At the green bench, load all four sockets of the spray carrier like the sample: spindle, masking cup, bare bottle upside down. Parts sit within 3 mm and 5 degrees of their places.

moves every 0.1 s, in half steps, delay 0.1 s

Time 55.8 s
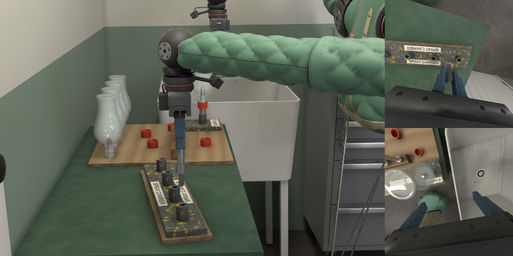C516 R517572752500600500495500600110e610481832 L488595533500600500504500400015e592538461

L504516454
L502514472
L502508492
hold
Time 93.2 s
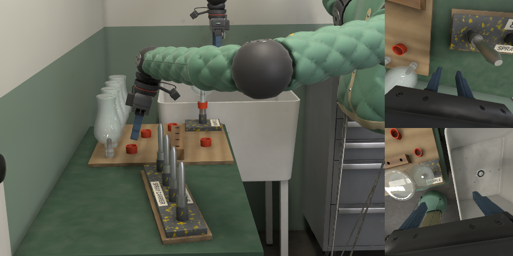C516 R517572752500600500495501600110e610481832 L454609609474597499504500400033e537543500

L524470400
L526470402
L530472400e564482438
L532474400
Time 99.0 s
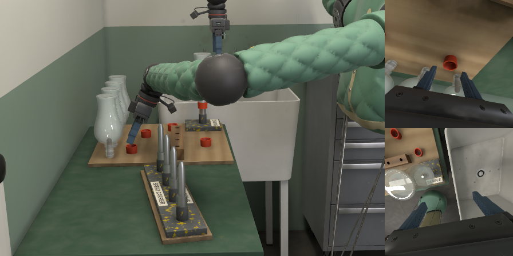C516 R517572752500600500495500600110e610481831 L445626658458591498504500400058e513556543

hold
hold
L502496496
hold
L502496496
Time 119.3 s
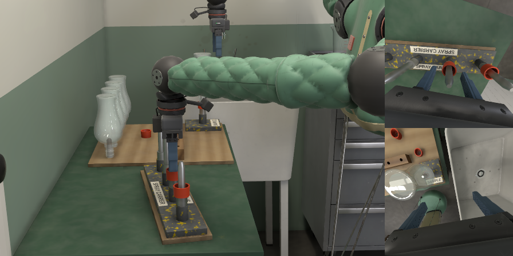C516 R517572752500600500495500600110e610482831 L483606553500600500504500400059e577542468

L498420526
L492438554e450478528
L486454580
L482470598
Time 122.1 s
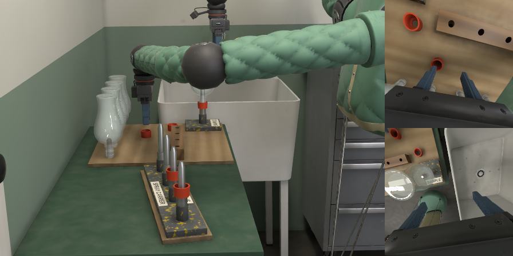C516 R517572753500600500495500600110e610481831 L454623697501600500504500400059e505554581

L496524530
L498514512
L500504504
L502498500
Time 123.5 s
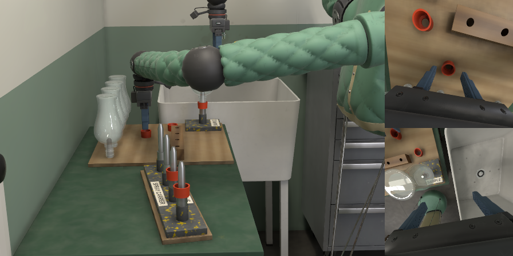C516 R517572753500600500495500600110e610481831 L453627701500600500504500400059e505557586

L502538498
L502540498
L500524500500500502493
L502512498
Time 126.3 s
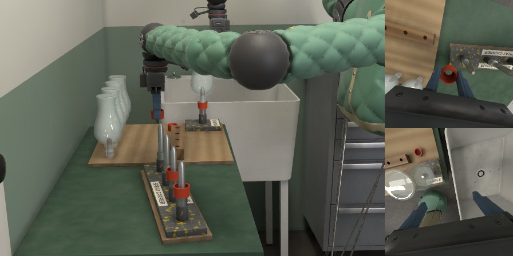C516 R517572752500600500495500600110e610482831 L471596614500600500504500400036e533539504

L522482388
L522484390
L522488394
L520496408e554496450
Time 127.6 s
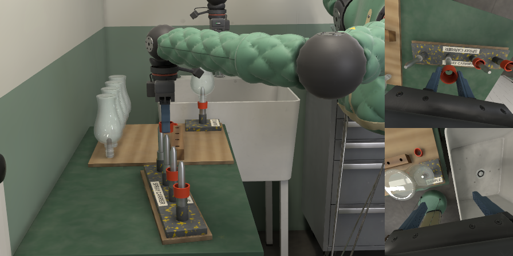C516 R517572752500600500495500600110e610482832 L478595579500600500504500400036e557538480

L500516500
L500522498
L502526498
L504540498
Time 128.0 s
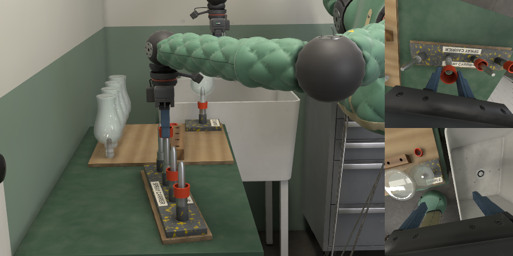C516 R517572752500600500495500600110e610482832 L478600579500600500504500400036e557540480

L502552498
L502562498
L502566500e492528508
L502550498e492520508
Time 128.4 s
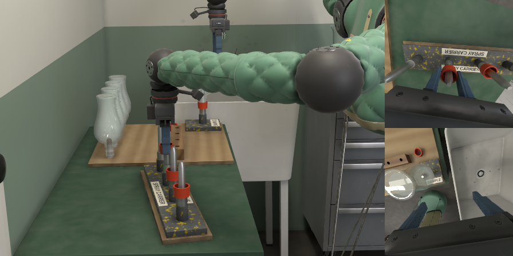C516 R517572752500600500495500600110e610482831 L478614579500600500504500400036e557546481

L502526498e494514506
L504508498e494508506
Le494500504
hold
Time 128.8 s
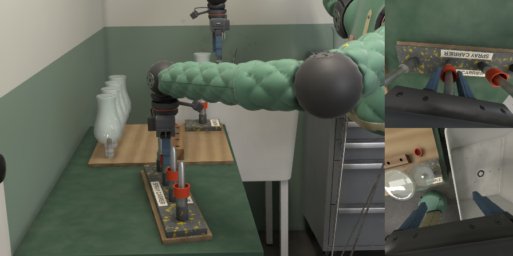C516 R517572752500600500495500600110e610482832 L478617579500600500504500400036e557547481

hold
hold
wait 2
L500500498
hold
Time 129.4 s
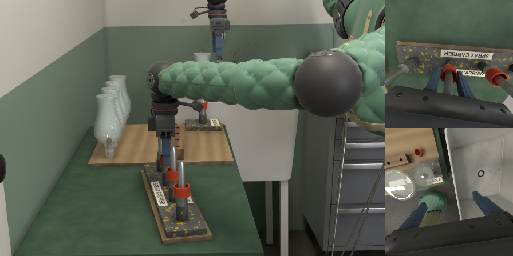C516 R517572752500600500495500600110e610482831 L478617579500600500504500400036e557547481

hold
L502500500500500500511
hold
hold
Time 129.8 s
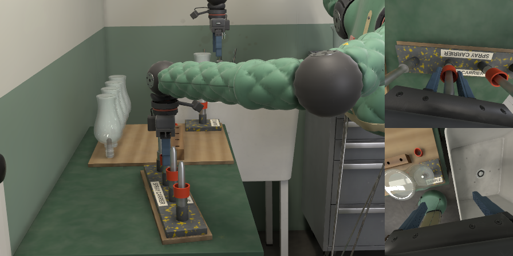C516 R517572752500600500495500600110e610482831 L478618579500600500504500400047e556547481

L502498498
L502494498500500500512
L502474498
L502450498
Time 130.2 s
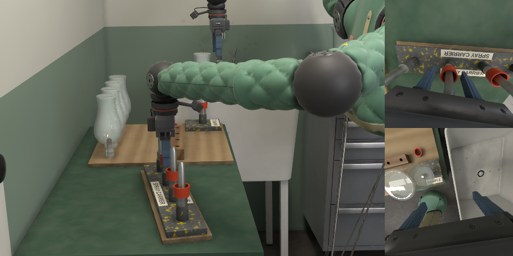C516 R517572752500600500495500600110e610482831 L478616579500600500504500400059e556546481

L502428498
L502414502
L504416518500500498500
L502426538500500494500
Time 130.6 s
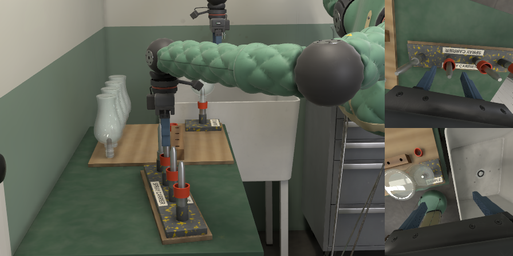C516 R517572752500600500495500600110e610482831 L478599581501600500504500400059e556540481

L502444568500500492500e442480550
L502460592502502492500e430482564
L502480606502500490500
L502492606500500490500
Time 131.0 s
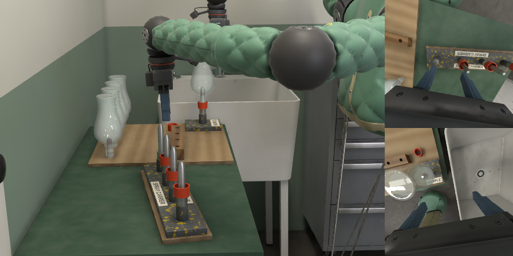C516 R517572753500600500495500600110e610482831 L477591599507600500504500400059e543536493

L504500610500500492500
L504506608500500492500
L504512606502500492500e434512592
L502516608502500490500
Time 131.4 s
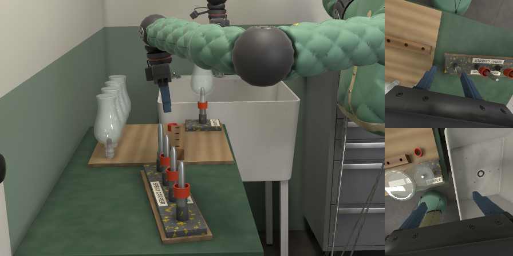C516 R517572752500600500495500600110e610482831 L477592623514599500504500400059e528538510

L502518608502500492500
L504520606500500492500
L504522604500500492500
L502524606502500492500
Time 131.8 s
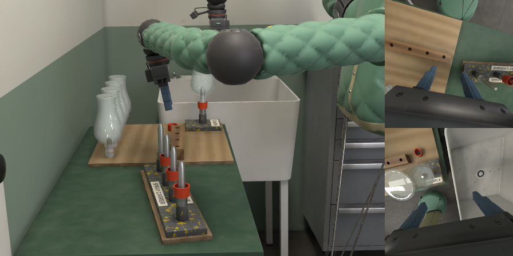C516 R517572753500600500495500600110e610482831 L477597646521598500504499400059e517542530

L502524606502500492500e460522606
L502526602502500492500
L504528606502500492500
L504530602500500492500
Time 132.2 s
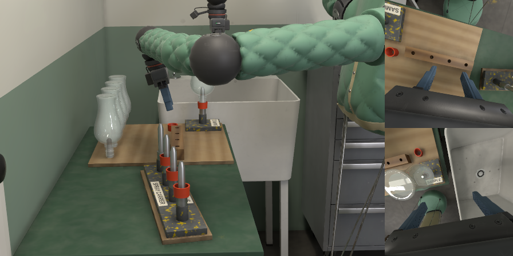C516 R517572753500600500495500600110e610481831 L477603670528596501504500400059e509546552

L502532604500500492500
L502534602502500492500
L502534598502500492500
L504536600500500492500
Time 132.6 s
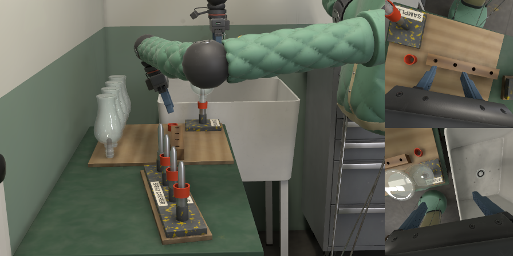C516 R517572753500600500495500600110e610481831 L476611692534594501504500400059e505553574

L504538600500500492500
L502540598502500492500
L502542586502500494500
L504538568502500496500
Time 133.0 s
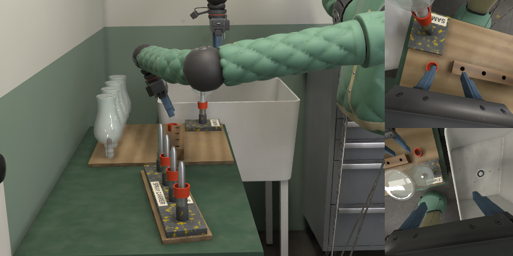C516 R517572753500600500495500600110e610481831 L476620714540591501504499400059e506559597

L502530544500500496500
L502522524
L502510510
L502502500
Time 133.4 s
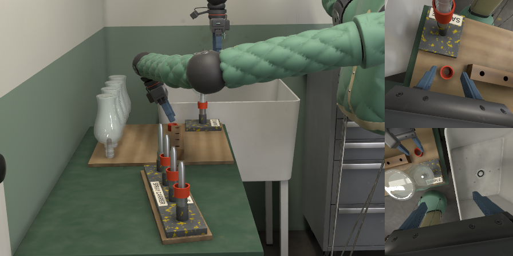C516 R517572752500600500495500600110e610481831 L476626721542591501504499400059e508563606

hold
hold
hold
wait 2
L502494498
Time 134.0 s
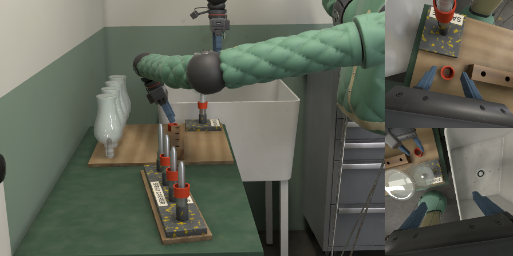C516 R517572753500600500495500600110e610481831 L476626721542591501504499400059e508563606

hold
hold
hold
L502520498502500500497
L502540498
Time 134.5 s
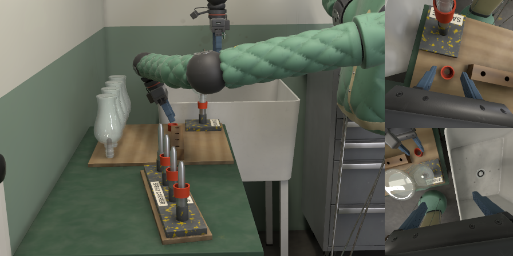C516 R517572753500600500495500600110e610481831 L476626721542591501504500400059e508563606

L504540498500500500493
L502524498
L502510498
hold
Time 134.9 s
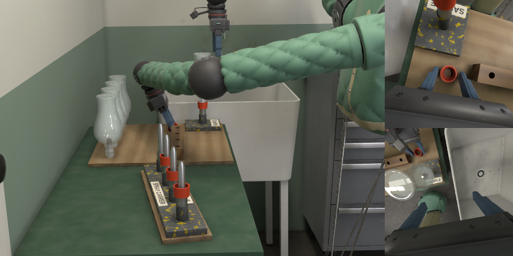C516 R517572753500600500495500600110e610481831 L476634720542591501504500400049e509567606

hold
L502498498500500500484
hold
hold
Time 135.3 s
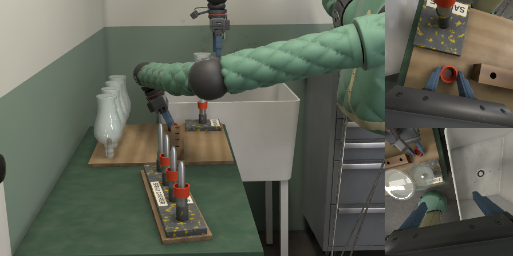C516 R517572752500600500495500600110e610481831 L476634720542591501504500400036e509567607

hold
L502488496500500500497
L502472490
L500454472
L500442446
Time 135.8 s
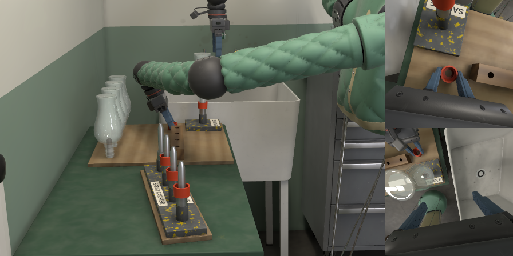C516 R517572753500600500495500600110e610481831 L476631719543591501504500400036e508565603

L498438424e488472436
L498442412e490472426
L498446404
L500452404
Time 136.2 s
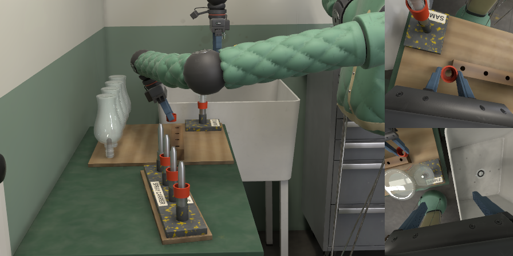C516 R517572752500600500495500600110e610481831 L476619703542591501504500400036e505558584

L498456404
L498458400
L498460398
L498462398
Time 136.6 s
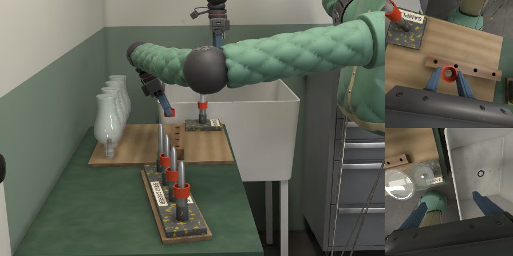C516 R517572753500600499495501600110e610482831 L475610682542591501504500400036e507554564

L498462398
L498464396e516482426
L498466398e520484426
L498468398e522486428
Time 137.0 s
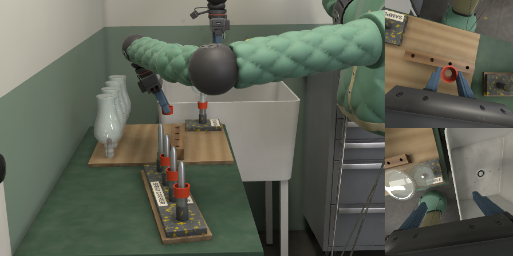C516 R517572752500600500495500600110e610481831 L475603660542591501504500400036e512549544

L498470398e524486430
L496470398e528488430
L496472396e530490432
L498476394e532492434
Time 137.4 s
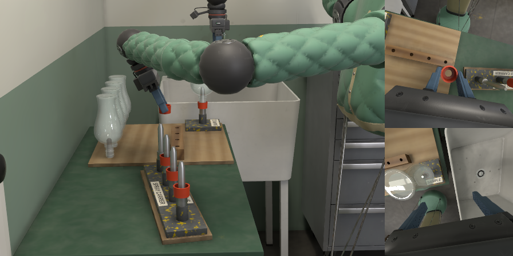C516 R517572752500600500495500600110e610482831 L474597638542591502504500400036e519546526

L500478398e534492436
L498480396e534494440
L498488408e532496448
L498494422e524490462
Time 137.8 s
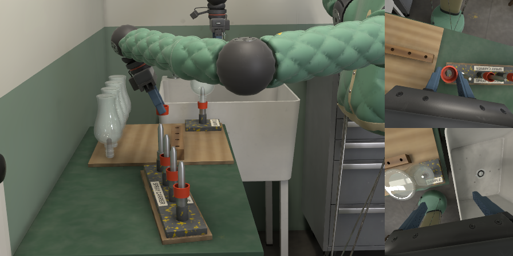C516 R517572752500600500495500600110e610482831 L473593615542591502504500400036e528544512

L500500446e514480478
L500506466e506478490
L502508482e502486496
L502504492
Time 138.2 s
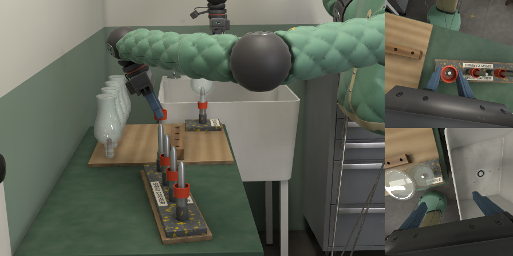C516 R517572753500600500495500600110e610482831 L473594605543590501504500400036e531539507

hold
hold
hold
hold
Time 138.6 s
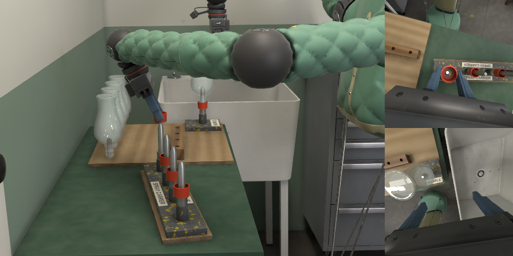C516 R517572752500600500495500600110e611483831 L473594605542591501504500400036e531539506

hold
L502498500
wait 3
L504508500
L504518500
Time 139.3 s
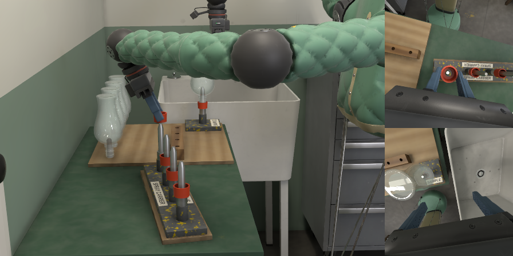C516 R517572752500600500495500600110e611483831 L473595605542591501504500400036e531539507

L502524498
L502526498
L502538498
L502552498
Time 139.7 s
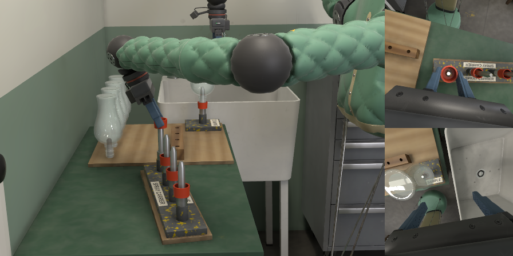C516 R517572752500600500495500600110e611483831 L473601605543590501504500400036e531543507

L502564498
L502566498e496532510
L502546498e494524512
L502526498e496514508
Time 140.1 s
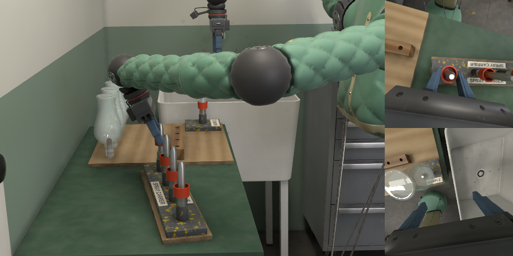C516 R517572752500600500495500600110e611483831 L473614605543590501503500400036e531549508

L502508498
hold
hold
hold
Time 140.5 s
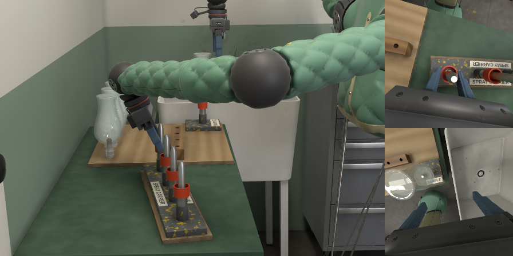C516 R517572752500600500495500600110e611483831 L473616605543590501503500400036e530549508

L502500498500498500511
hold
hold
hold
hold
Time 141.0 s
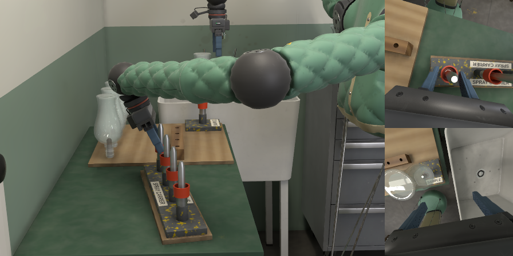C516 R517572752500600500495500600110e611483831 L473617605543590501504500400047e531549508

L502496498
L500486500500500502512
L498466502500500506500
L486442512500500510500
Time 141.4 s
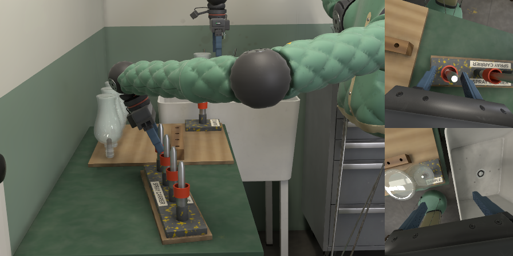C516 R517572752500600500495500600110e611483831 L473614606541591501504500400059e531547508

L470422528500500514500
L456416544500502518512
L446422556500500518500
L440436562500500518510e458464566
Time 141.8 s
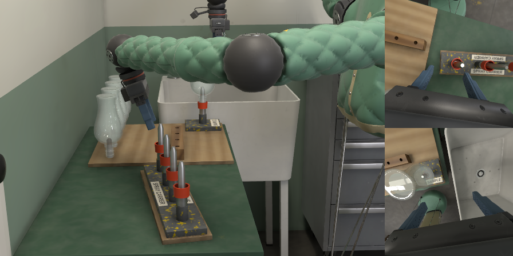C516 R517572753500600500495500600110e611483831 L463597614530595501504500400071e525540514

L436444566500500520500
L434448568500500520504
L430454570500500520500
L428462572500500520500
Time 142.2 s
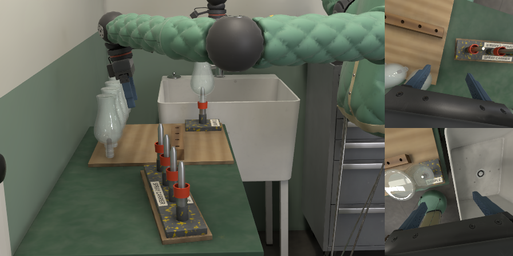C516 R517572752500600500495500600110e611483831 L448586630516599500504500400085e517532529

L430472572500500518500
L434482566500500518500
L444492556500500516500
L462504538500500512500
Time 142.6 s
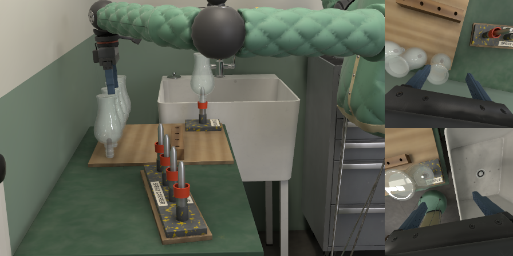C516 R517572753500600500495500600110e611483831 L433583644504600500504500400085e511529545

L478514524500500508500
L490514508500500506500
hold
hold
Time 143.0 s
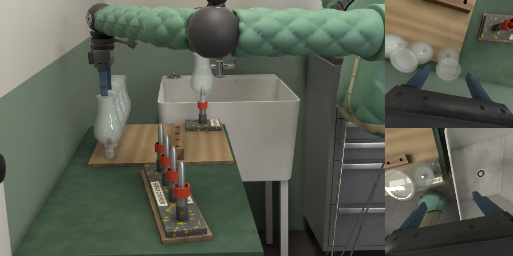C516 R517572752500600500495500600110e611482831 L430586647500600499504499400085e510530548

hold
L504524500500500500496
L504550500500500500490
L502552498
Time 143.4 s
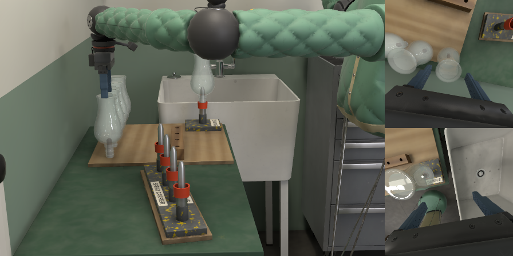C516 R517572753500600500495500600110e611483831 L430591648500600499504499400075e510533548

L500534498
L502516498
hold
hold
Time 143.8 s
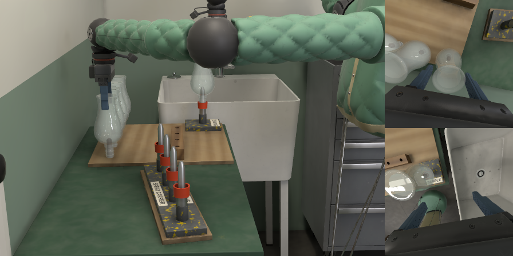C516 R517572752500600500495500600110e611483831 L430596647500600500504500400075e510536548

L504496498500500500460
L502496498500500500460
L502498498502500500460
L502498498502500500490
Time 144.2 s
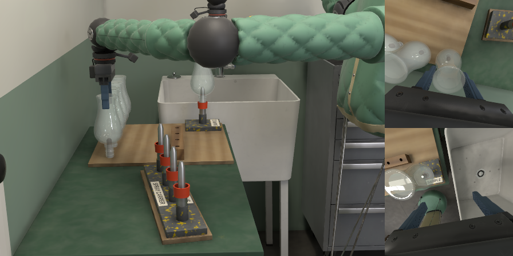C516 R517572752500600500495500600110e611483831 L430596647500600500504500400061e510536548

L502494498500500500490
L502476500500500500490
L502450498e498478512
L502420498
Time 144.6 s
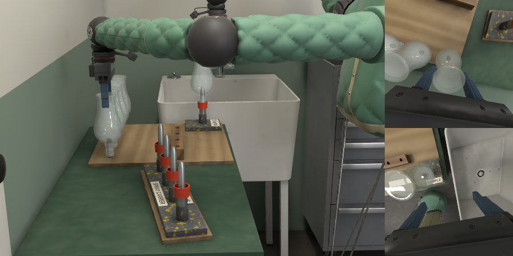C516 R517572753500600500495500600110e611483831 L430592647501600500504500400061e510533548

L504404498
L504412498
L504424492
L514440472
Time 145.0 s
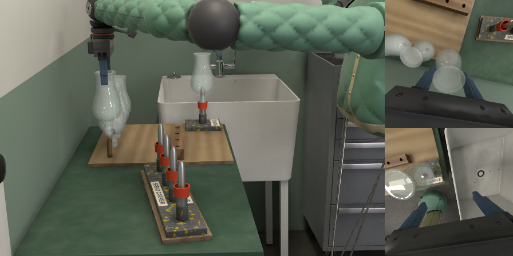C516 R517572752500600500495500600110e611483831 L430575647500600500504500400061e510524548

L524444450
L536450424
L544454410
L548460402
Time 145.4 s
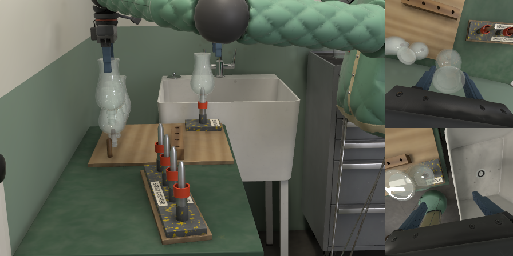C516 R517572752500600500495500600110e611482831 L437565633500600500504500400061e516520533

L548466404e538490424
L546472402
L546474402
L548478400
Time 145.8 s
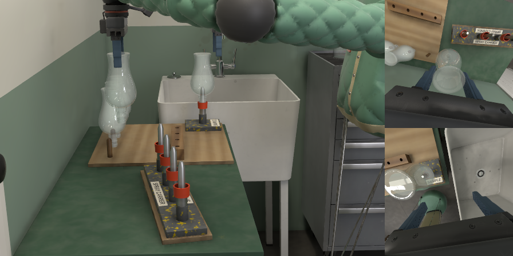C516 R517572752500600499495501600110e611483831 L447559612500600500504500400061e527518514

L550478398
L550480396
L548480398e558502430
L548482400e560500434
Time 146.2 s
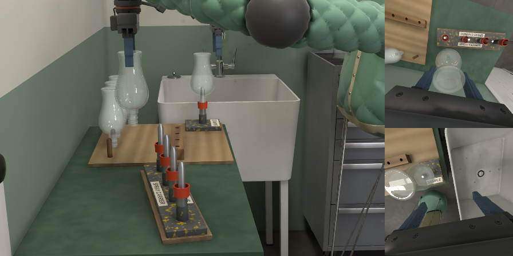C516 R517572752500600500495500600110e611483831 L458556591500600500504500400061e541518497

L548484398e564506434
L548486400e564510438
L550486398e568508440
L550488398
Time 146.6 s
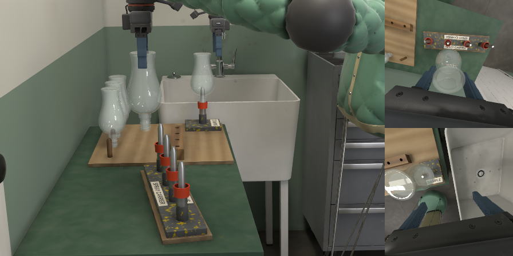C516 R517572752500600499495501600110e611483832 L468553569500600500504500400061e557519481

L548490400
L548490400
L548494398
L548496398e576510456
